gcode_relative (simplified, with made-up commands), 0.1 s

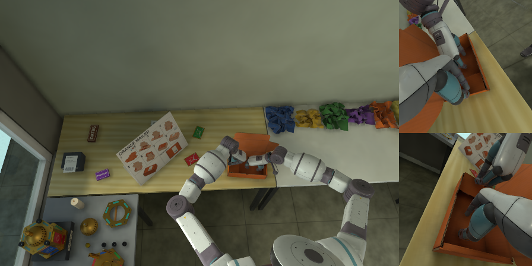R 688 -112 824, -1 1 -100, 44 90 1, 28, tips 21 24 154, 22 92 156, 9 54 93. L 727 20 892, 8 32 -94, 8 94 32, 0, tips 18 -45 151, 28 -58 147, 9 -56 79. Base. Camera 88 345 2578, 47 -9 -88, -20 -98 -1

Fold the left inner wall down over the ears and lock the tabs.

T1 G91 G1 X0.0 Y0.0 Z0.0 A0.0 B0.0 C0.0 S10.9
T1 M100 (thumb) 0.0 1.4 -0.1
T1 M100 (index) 0.0 -1.5 0.3
